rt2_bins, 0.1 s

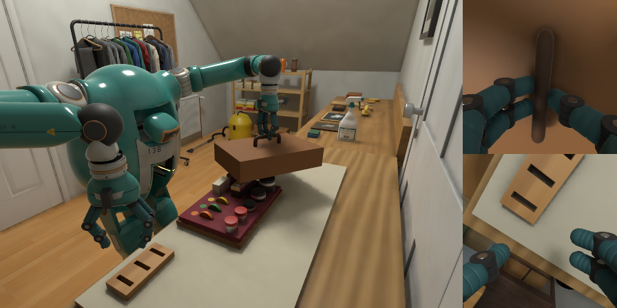R 380 -361 163, -1 0 -100, 78 62 0, 54, tips 0 -36 145, 12 35 146, -12 35 146. L 443 218 224, 0 0 -100, 82 -57 0, 7, tips 0 14 144, 12 -11 146, -12 -11 146. Base. Camera 775 -608 508, -47 80 -37, 87 50 -2

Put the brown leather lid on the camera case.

0 128 128 128 128 128 128 146 128 128 128 128 128 128 128 128 128 125 115 128 127 128 141 255 128 128 128 128 128 128 128 128 128 128 128 128
